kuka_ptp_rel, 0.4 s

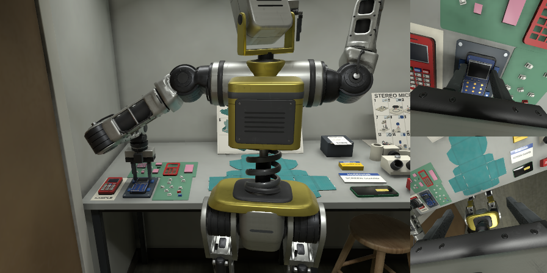R joints 152 16 -111 83 -32 100 -119, 338 -47 554, 0 0 -100, 0 -100 0, 110. L joints -28 56 15 103 57 -82 10, 275 477 31, 0 0 -100, 13 -99 0, 48. Torso joints 471. Base. Camera -869 4 589, 94 17 -31, 17 -98 -3

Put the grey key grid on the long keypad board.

L: PTP_REL {A1 -1.05, A2 0.47, A3 1.89, A4 1.42, A5 0.79, A6 -1.24, A7 0.40}
